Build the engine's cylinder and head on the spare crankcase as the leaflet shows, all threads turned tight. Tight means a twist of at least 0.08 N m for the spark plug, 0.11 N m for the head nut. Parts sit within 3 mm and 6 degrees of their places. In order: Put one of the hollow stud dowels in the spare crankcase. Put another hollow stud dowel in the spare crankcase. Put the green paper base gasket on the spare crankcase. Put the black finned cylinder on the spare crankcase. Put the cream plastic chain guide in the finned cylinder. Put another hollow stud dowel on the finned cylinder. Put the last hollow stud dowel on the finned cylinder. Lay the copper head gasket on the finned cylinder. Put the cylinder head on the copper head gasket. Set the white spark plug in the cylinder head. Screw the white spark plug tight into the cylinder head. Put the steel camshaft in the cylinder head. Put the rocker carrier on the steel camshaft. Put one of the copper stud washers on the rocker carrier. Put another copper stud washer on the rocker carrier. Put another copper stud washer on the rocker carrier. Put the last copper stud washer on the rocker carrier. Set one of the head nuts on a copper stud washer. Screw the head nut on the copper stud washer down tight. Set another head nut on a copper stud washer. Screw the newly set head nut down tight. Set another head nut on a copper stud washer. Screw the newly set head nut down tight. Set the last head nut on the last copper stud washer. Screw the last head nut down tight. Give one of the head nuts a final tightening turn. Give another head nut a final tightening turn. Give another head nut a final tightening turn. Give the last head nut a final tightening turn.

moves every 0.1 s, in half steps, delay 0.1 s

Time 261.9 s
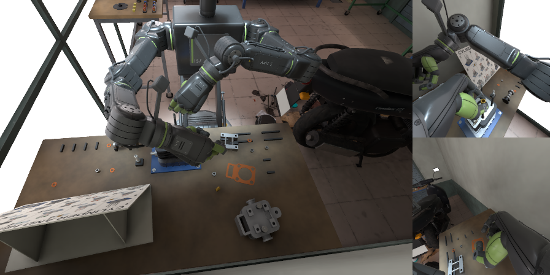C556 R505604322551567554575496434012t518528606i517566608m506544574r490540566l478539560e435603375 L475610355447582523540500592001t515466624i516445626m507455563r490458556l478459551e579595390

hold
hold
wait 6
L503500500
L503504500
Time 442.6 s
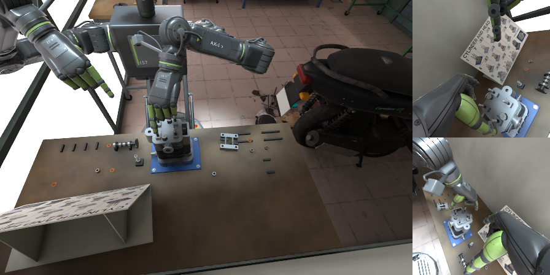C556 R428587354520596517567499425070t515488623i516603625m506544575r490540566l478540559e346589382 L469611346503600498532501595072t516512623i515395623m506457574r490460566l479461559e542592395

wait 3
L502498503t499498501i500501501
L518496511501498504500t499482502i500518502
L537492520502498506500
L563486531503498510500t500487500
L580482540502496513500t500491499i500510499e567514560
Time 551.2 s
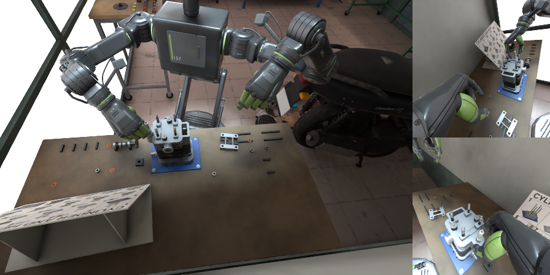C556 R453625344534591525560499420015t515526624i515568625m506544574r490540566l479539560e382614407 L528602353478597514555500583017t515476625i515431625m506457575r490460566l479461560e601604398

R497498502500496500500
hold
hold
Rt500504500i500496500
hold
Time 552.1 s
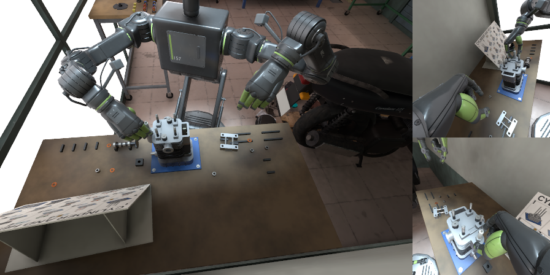C556 R453626344533591526564499423008t515531624i515563625m506544574r490540566l479539560e383614406 L528602353478597514555500583017t515476625i515431625m506457575r490460566l479461560e601604398

Rt500503500i500501500
Rt500503501i500501500
Rt500504500
Rt501504498i501494498
Rt502517493i503480493m500500497r500500498l500500498
Rt503528487i505470486r500500497
Rt504531485i506467484m500500497l501500497
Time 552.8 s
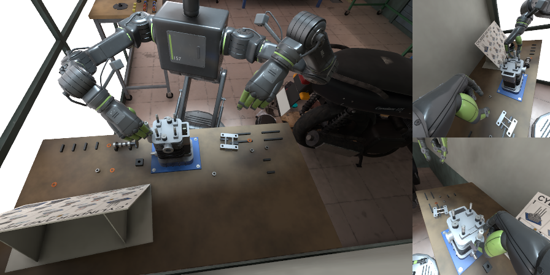C556 R453626344533591526564499423002t515535624i516561625m506544573r490540565l479539559e383614406 L528602353478597514555500583017t515476625i515431625m506457575r490460566l479461560e601604398

Rt504531485i506469484m500500497r500500497
Rm500500497r500500497l501500497
Rm500500497
Rm500500497r500500497l500500498
Rm500500497l500500498
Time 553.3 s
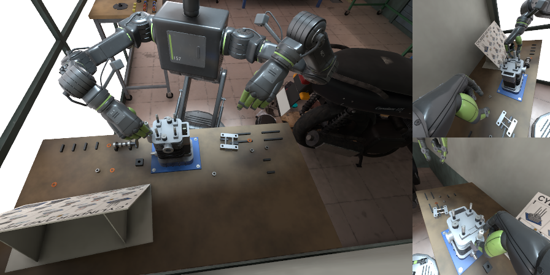C556 R453626344533591526564499423001t515536623i516560625m506544569r491540561l480539555e383614406 L528602353478597514555500583017t515476625i515431625m506457575r490460566l479461560e601604398

Rm500500497r499501497l500500498
hold
Rm500500497l500501498
hold
Rm500501498r500501499
hold
Rr500501499l500501499
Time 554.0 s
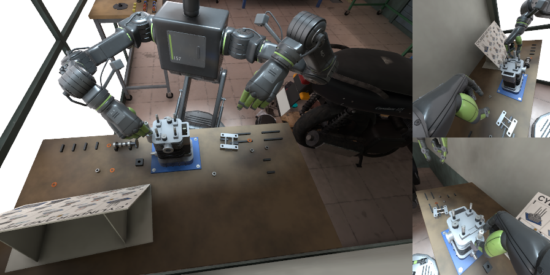C556 R453626344533591526564499423002t515536623i516560625m506545563r490541557l479540551e383614406 L528602353478597514555500583017t515476625i515431625m506457575r490460566l479461560e601604398

hold
R497496502
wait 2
R497496502500506500500
R497496502500514500500
R495496504498522501500r500501499
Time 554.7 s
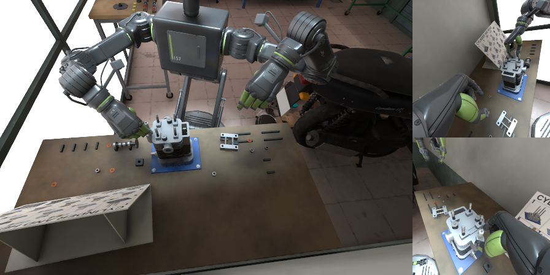C556 R453626344533591525562499421002t515536623i516560625m506545563r490542556l478541551e382614407 L528602353478597514555500583017t515476625i515431625m506457575r490460566l479461560e601604398

R496496505500530500500e478492517
R495496504499534498500
R495496504499532498500
R494498502498528501500t509530485
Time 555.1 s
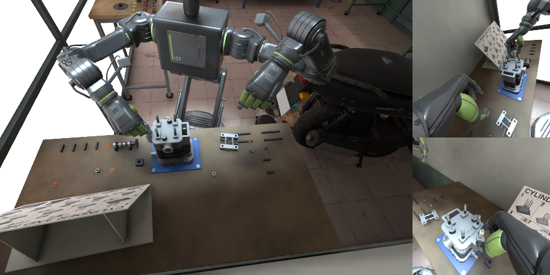C556 R453625344538591518544499410001t512537623i516561625m506545563r490543555l478541551e378613410 L528602353478597514555500583017t515476625i515431625m506457575r490460566l479461560e601604398

R496498501498520501500
R496498501500512500500
hold
hold
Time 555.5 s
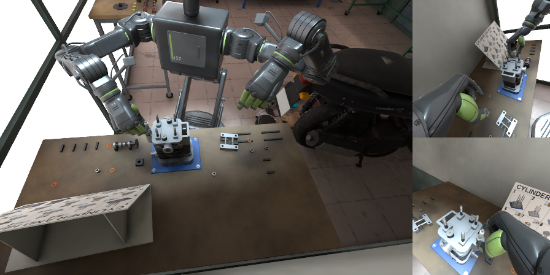C556 R453626344540591513533499406001t511537623i516561625m506545563r490543555l478541551e376612412 L528602353478597514555500583017t515476625i515431625m506457575r490460566l479461560e601604398

Rt511530486
hold
hold
hold
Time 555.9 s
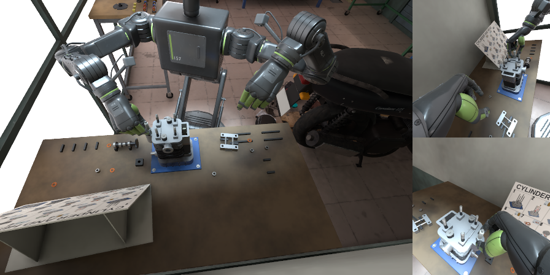C556 R453626344540591513533499406001t512536623i516561625m506545563r490543555l478541551e376612412 L528602353478597514555500583017t515476625i515431625m506457575r490460566l479461560e601604398

R496496501498504501500
R497496502498508501500
R497498502499514498500t511530485
R497496502499518498500
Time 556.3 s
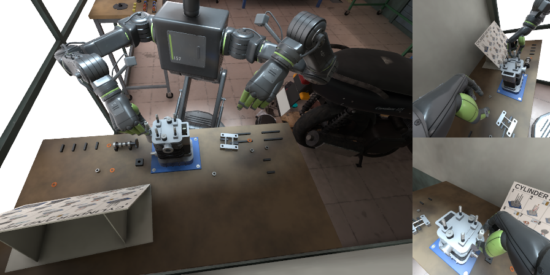C556 R453626344540591511529499404001t512536623i516561625m506545563r490543555l478541551e376612412 L528602353478597514555500583017t515476625i515431625m506457575r490460566l479461560e601604398

R497496502500514500500
R497496502500510500500
hold
R498496501498504501500t512530485
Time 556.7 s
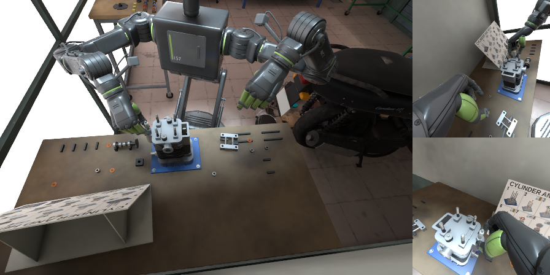C556 R453626344541591508521499402001t512536623i516561625m506545563r490543555l478541551e375612413 L528602353478597514555500583017t515476625i515431625m506457575r490460566l479461560e601604398

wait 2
Rt510524490i504476490
Rt504508498i501491498
Rt500499500i500501500
Rt500497500i500503500
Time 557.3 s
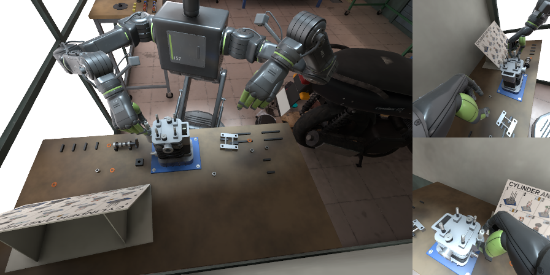C556 R453625344541591507520499402003t512535623i516561625m506545563r490543555l478541551e375611412 L528602353478597514555500583017t515476625i515431625m506457575r490460566l479461560e601604398

R497498502t500496500i500505500
Rt502492500i500507500m500498503r500499504l500500503
Rt503492501i500505500m500499503l500499503
Rt502495501i499501500m500498508r500498507l501498506
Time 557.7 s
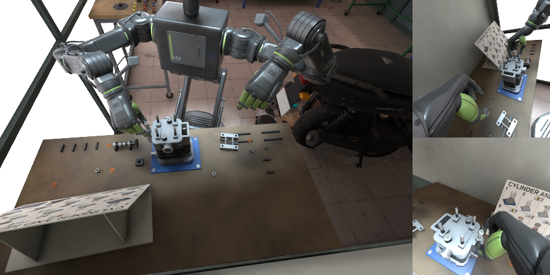C556 R453625344541591507520499402012t513529624i516567625m506544565r490542557l478541552e375611413 L528602353478597514555500583017t515476625i515431625m506457575r490460566l479461560e601604398

Rt501498501m500499507r500499504l500499503
Rt501500500m500500503r500500502
Rm500500502r500500502l500500502
Rm500500502
Rm500500502r500500502
Rm500501502r500500502l501500502
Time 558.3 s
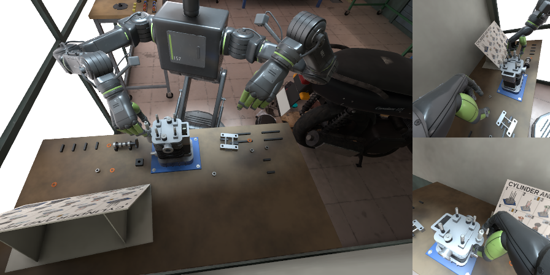C556 R453625344541591507520499402014t515526624i515568625m507543572r490541564l478540558e375611413 L528602353478597514555500583017t515476625i515431625m506457575r490460566l479461560e601604398

hold
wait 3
R498490501
R498480501
R500462503
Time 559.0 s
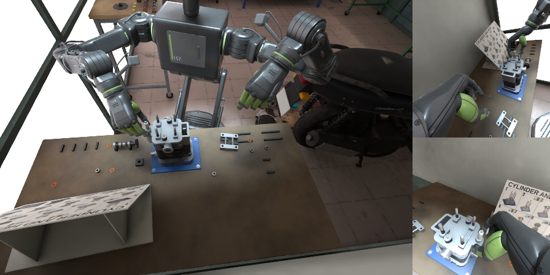C556 R453624344541591507520499402015t515526624i515568625m507544574r490541565l479540559e375611412 L528602353478597514555500583017t515476625i515431625m506457575r490460566l479461560e601604398

R500448503e506468495
R500442503e510466493
R497446502e511470492
R497456502e506474498
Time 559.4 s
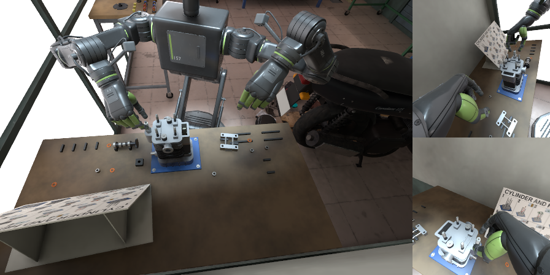C556 R453614344541591507520499402015t515526624i515568625m507544574r490541565l479540559e377605411 L528602353478597514555500583017t515476625i515431625m506457575r490460566l479461560e601604398

R498468501e506482498
R500482503
hold
hold
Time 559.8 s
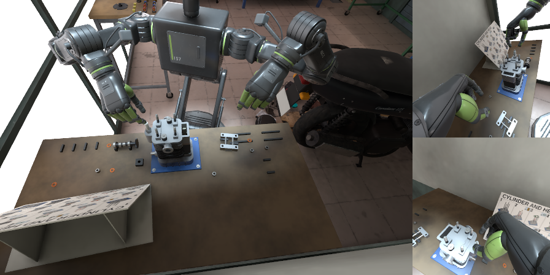C556 R453608344541591507520499402015t515526624i515568625m507544574r490541565l479540559e378601411 L528602353478597514555500583017t515476625i515431625m506457575r490460566l479461560e601604398

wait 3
R485510506499500506500t500497500i500504500
R470522510498502511500
R454536515496502518500t500497500i500503500
R442548519495502524500
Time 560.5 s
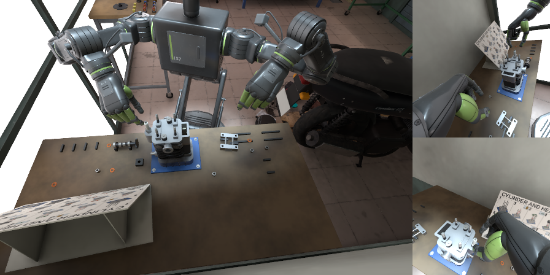C556 R450611345537593506519499402018t515524624i515570625m507544574r490541565l479540559e376602412 L528602353478597514555500583017t515476625i515431625m506457575r490460566l479461560e601604398

R433554520494502529500
R431558521494504529500
R431560521494504529500
R433560520496502531500
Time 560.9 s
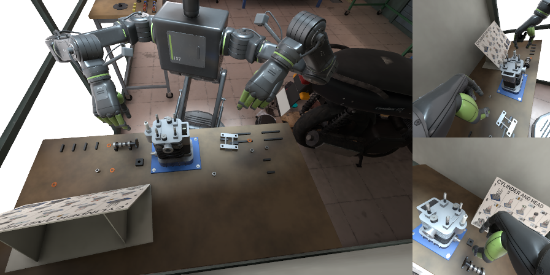C556 R436623349518598502517499401020t515522624i515571626m507544574r490541565l479540559e369605419 L528602353478597514555500583017t515476625i515431625m506457575r490460566l479461560e601604398

R437566519494502532500e474508535
R444572519494504529500e479516528
R458574514494504529500e486522518
R473574510495502526500e495522506 Le500498500
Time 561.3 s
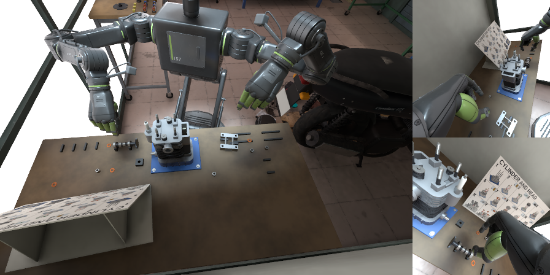C556 R421638353495600498515499401020t515522624i515571626m507544574r490541565l479540559e363608427 L528602353478597514555500583017t515476625i515431625m506457575r490460566l479461560e601604398

R488568507496502521500e502522499
R496554505496502515500
R501538504
R500524503
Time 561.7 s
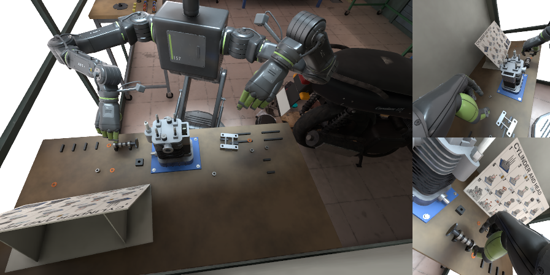C556 R417653354479598496513498401020t515522624i515571626m507544574r490541565l479540559e363613427 L528602353478597514555500583017t515476625i515431625m506457575r490460566l479461560e601604398

R500510500
hold
hold
R500498503
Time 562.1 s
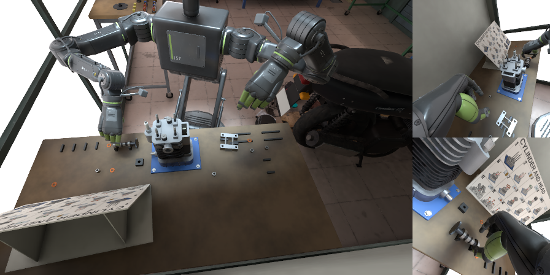C556 R417656354479598496513499401020t515522624i515571626m507544574r490541565l479540559e363615427 L528602353478597514555500583017t515476625i515431625m506457575r490460566l479461560e601604398

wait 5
R501498502
hold
hold
R498498501
hold
R498504501
R497516500501500502500
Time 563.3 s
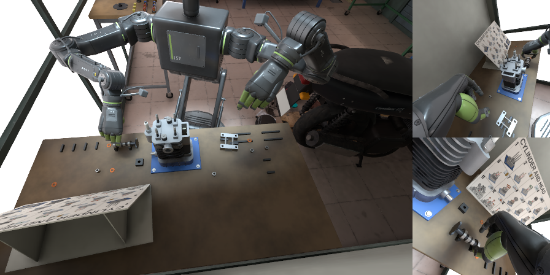C556 R417656354479598496513499401020t515522624i515571626m507544574r490541565l479540559e363615427 L528602353478597514555500583017t515476625i515431625m506457575r490460566l479461560e601604398

R496528498503500500500
R499534498
R498532501500498500500t500505500i500495500
R500524503
